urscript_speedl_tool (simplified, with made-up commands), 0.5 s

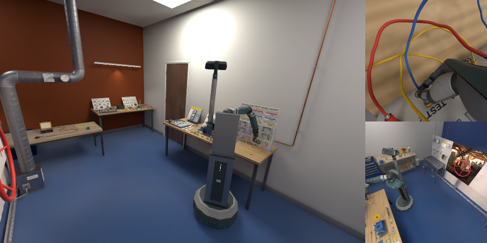R 1119 842 1963, 76 63 -15, -48 71 51, 0, tips 20 36 125, 18 53 126, 7 44 63. Base. Camera 1711, 2 28 96, 100 -5 0

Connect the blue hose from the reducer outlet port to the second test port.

speedl(in_tool([-0.003, -0.001, -0.004, 0.00, 0.00, 0.00]), a=5)
rq_move(254)
set_thumb([0.000, 0.000, 0.000])
set_index([0.000, 0.000, 0.000])
set_middle([0.000, 0.000, 0.000])
set_base([0.000, 0.000, 0.000])
